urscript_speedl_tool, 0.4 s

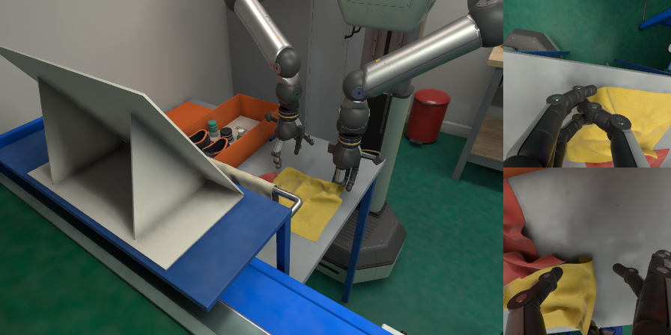R 84 652 891, 0 100 -1, 67 1 74, 77, tips 0 -47 145, 23 98 133, 0 47 147, -23 103 129. L 232 662 758, -1 100 1, -53 0 -85, 0, tips 0 -4 141, 23 5 144, 0 -17 152, -23 5 144. Base. Camera 711, -3 61 79, 100 5 0

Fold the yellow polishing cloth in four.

speedl(in_tool([-0.008, -0.001, 0.004, 0.00, 0.00, -0.06]), a=5) # right
rq_move(132) # right
set_thumb([0.000, 0.014, 0.000]) # right
set_index([0.000, 0.000, 0.000]) # right
set_middle([0.000, -0.013, 0.000]) # right
set_ring([0.000, 0.000, 0.000]) # right
speedl(in_tool([0.000, 0.000, 0.000, 0.00, 0.00, 0.00]), a=5) # left
rq_move(255) # left
set_thumb([0.000, 0.000, 0.000]) # left
set_index([0.000, 0.000, 0.000]) # left
set_middle([0.000, 0.000, 0.000]) # left
set_ring([0.000, 0.000, 0.000]) # left
set_base([0.000, 0.000, 0.000])
